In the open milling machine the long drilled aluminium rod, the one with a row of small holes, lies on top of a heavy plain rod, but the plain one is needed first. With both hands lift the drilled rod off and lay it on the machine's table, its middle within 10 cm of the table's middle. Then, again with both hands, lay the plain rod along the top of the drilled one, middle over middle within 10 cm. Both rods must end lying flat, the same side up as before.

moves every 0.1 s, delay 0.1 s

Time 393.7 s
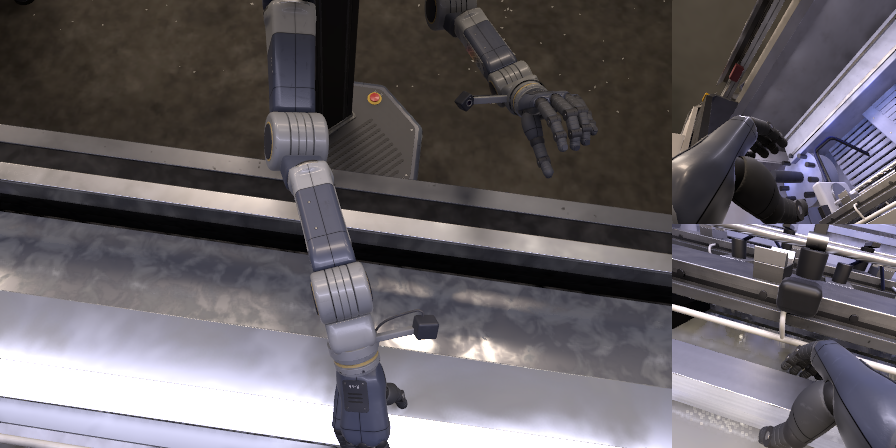C568 R522721260542587475481482404075t515501624i521592626m504592626r487592622l473596607e485710369 L584702358515498401503600498069t515496624i521411626m503412626r487411621l472409609e562760477

R500497502
R500495503
R501488504
R500479506
R501471510e498489496
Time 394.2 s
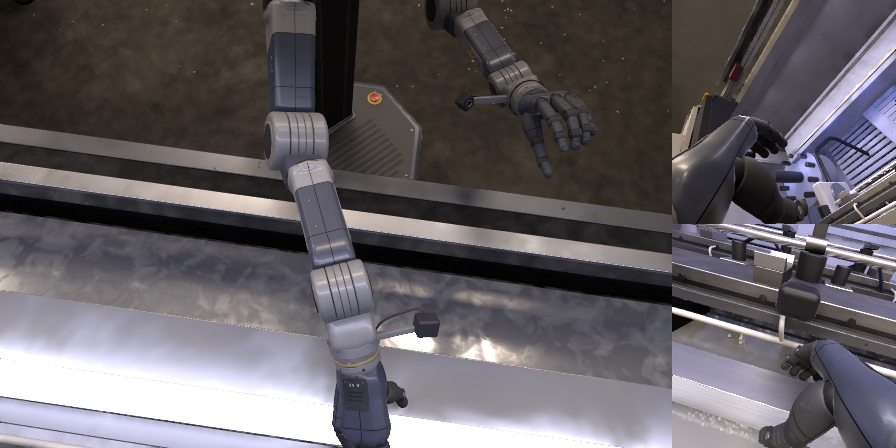C568 R522717261542587475481482404075t515501624i521592626m504592626r487592622l473594607e485709369 L584702358515498401503600498069t515496624i521411626m503412626r487411621l472409609e562760477

R500467514e496490497
R500466518e497494499
R501467522e496496499
R501471526e496500500
R500473529
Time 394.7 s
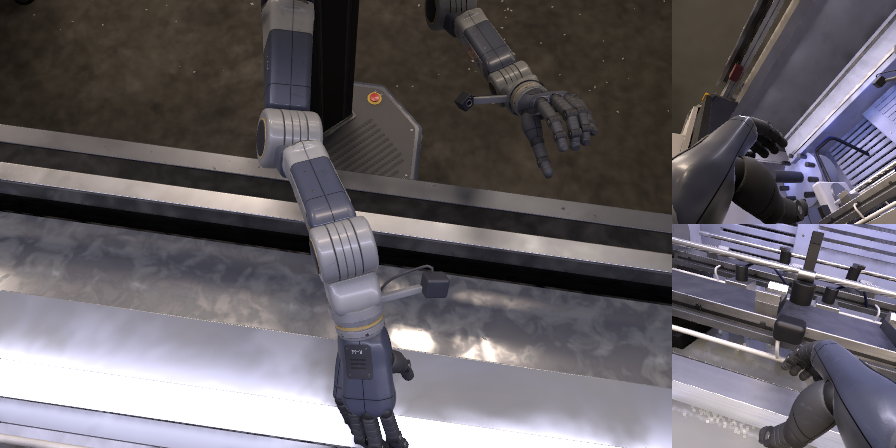C568 R522699271542587474480481404075t515501624i521592626m504592626r487592622l473594607e482707368 L584702358515498401503600498069t515496624i521411626m503412626r487411621l472409609e562760477

R500477532
R501480534
R501484536
R501487537
R501491534
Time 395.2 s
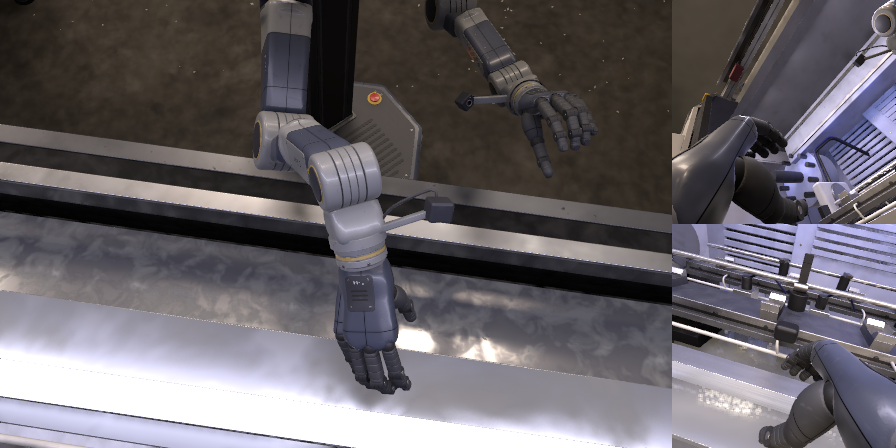C568 R522689289542587474480481404075t515501624i521592626m504592626r487592622l473594607e480712369 L584702358515498401503600498069t515496624i521411626m503412626r487411621l472409609e562760477

R501496529 L500499501
R500498520
R500499511
hold
R501499503
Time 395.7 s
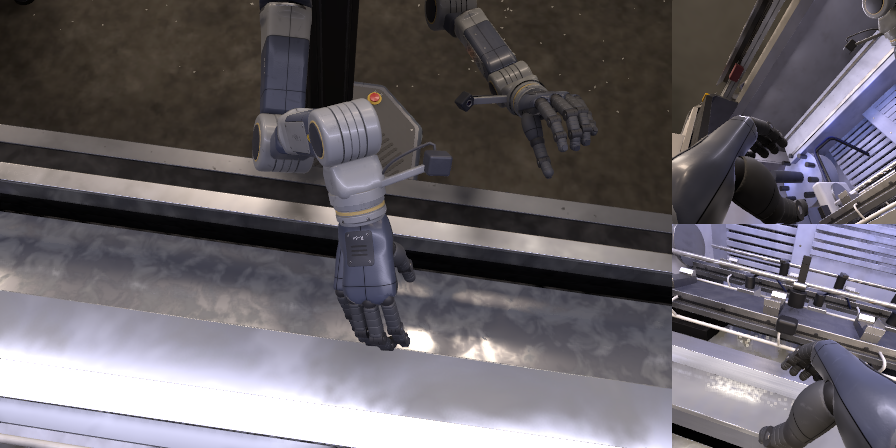C568 R522688298542587475480481404075t515501624i521592626m504592626r487592622l473594607e480715370 L584702358515498401503600498069t515496624i521411626m503412626r487411621l472409609e562760477

hold
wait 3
R500499501
R501499501
R501499501
hold
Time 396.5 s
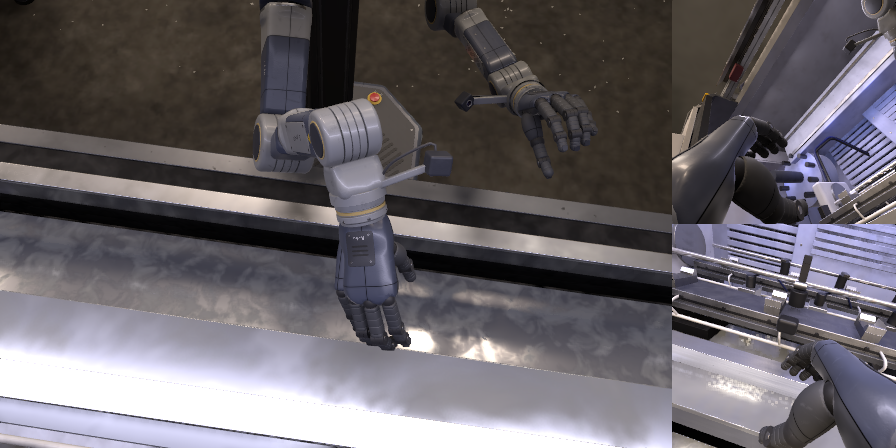C568 R523688298542587475481482404075t515501624i521592626m504592626r487592622l473594607e480714370 L584702358515498401503600498069t515496624i521411626m503412626r487411621l472409609e562760477

hold
R500499502
hold
hold
hold
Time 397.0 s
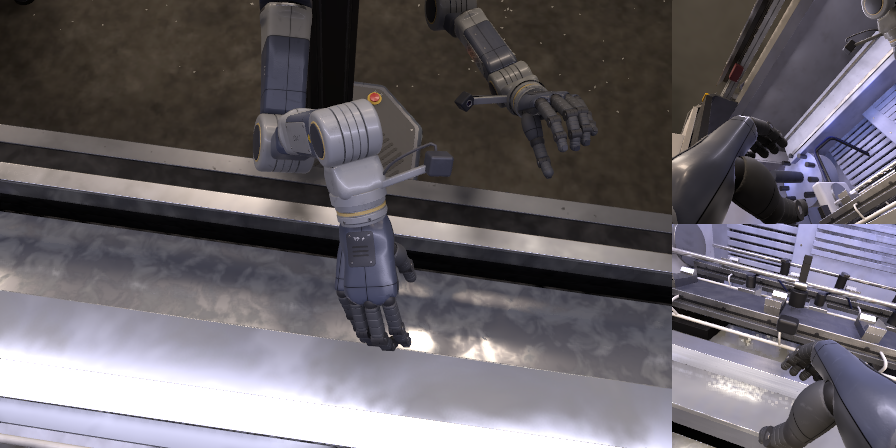C568 R523688298542587475481482404075t515501624i521592626m504592626r487592622l473594607e480714370 L584702358515498401503600498069t515496624i521411626m503412626r487411621l472409609e562760477

hold
hold
hold
hold
hold
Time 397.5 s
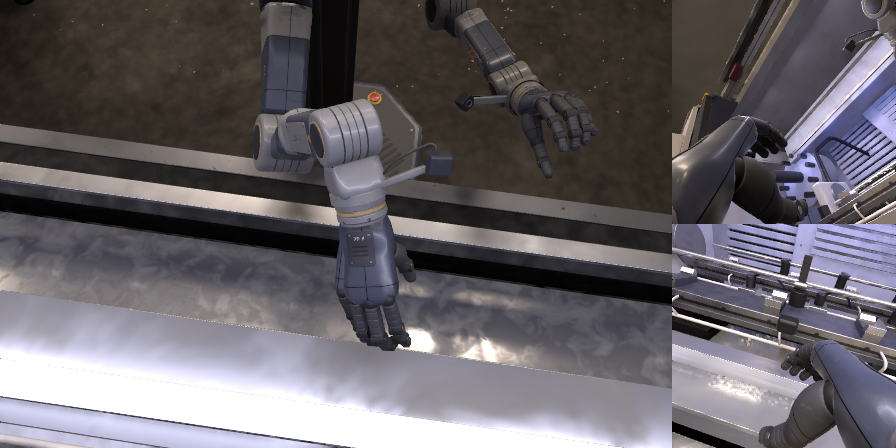C568 R523688298542587475481482404075t515501624i521592626m504592626r487592622l473594607e480714370 L584702358515498401503600498069t515496624i521411626m503412626r487411621l472409609e562760477

done
